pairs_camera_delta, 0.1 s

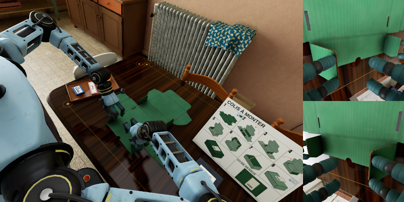R -90 158 719, -45 26 85, 50 87 0, 45, tips 19 -28 112, 19 33 116, -19 31 115, -19 -28 112. L -174 84 776, 25 89 38, 63 15 -76, 43, tips 19 28 112, 19 -31 115, -19 -29 113, -19 27 112. Base. Camera 715, 13 -68 -72

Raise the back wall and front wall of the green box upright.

R: position x=+25 y=-5 z=-38 rotation rx=-6.2 ry=+3.4 rz=-4.3 grip=-5 thumb thumb_x=+0 thumb_y=+0 thumb_z=-1 index index_x=+0 index_y=-5 index_z=-4 middle middle_x=+0 middle_y=-3 middle_z=-3 ring ring_x=+0 ring_y=+0 ring_z=+0 | L: position x=-16 y=-42 z=-10 rotation rx=+6.2 ry=-3.5 rz=+5.1 grip=-3 thumb thumb_x=+0 thumb_y=+0 thumb_z=+0 index index_x=+0 index_y=+3 index_z=-3 middle middle_x=+0 middle_y=+0 middle_z=-1 ring ring_x=+0 ring_y=+0 ring_z=+0 | base forward=+0 left=+0 turn_left=+0.0
